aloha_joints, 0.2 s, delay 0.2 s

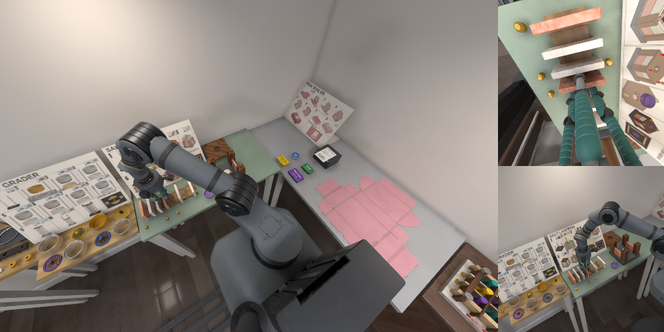R joints -16 -22 58 86 -10 41 -92, 548 308 48, 1 1 -100, 87 49 1, 33. Torso joints 875. Base. Camera 3 131 840, 50 -31 -81, -52 -85 0
[-0.279, -0.386, 1.020, 1.504, -0.181, 0.708, -1.603, 0.26, 0.875, 0.000, 0.000, 0.000]

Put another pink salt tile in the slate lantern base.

[-0.279, -0.386, 1.020, 1.503, -0.181, 0.709, -1.603, 0.08, 0.875, 0.000, 0.000, 0.000]
